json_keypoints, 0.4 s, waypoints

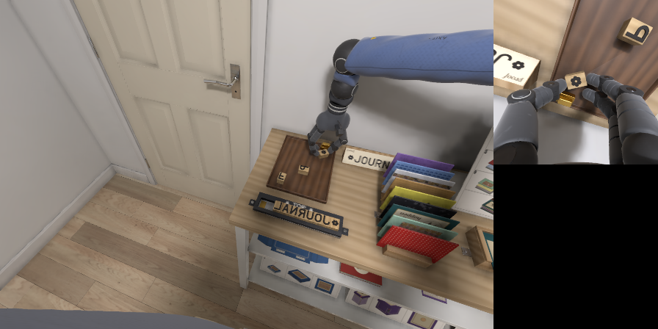R 853 44 38, 0 0 -100, -39 92 0, 31, tips 0 -28 177, 15 27 178, -15 24 178. Base. Camera 131 31 663, 61 29 -73, 43 -90 0
{"arm": {"points": [852.9, 44.3, 158.3, 862.7, 20.9, 38.3, 842.6, 67.6, 38.3], "thumb": [0.0, -27.8, 176.9], "index": [15.2, 27.3, 178.1], "middle": [-15.2, 23.7, 177.5]}, "base": [0.0, 0.0, 0.000]}

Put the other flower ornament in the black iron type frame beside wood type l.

{"arm": {"points": [829.1, 52.3, 190.9, 836.2, 38.2, 70.8, 821.6, 66.8, 70.9], "thumb": [0.0, -21.9, 175.4], "index": [15.2, 20.1, 177.1], "middle": [-15.2, 21.8, 177.1]}, "base": [0.0, -0.1, 0.000]}
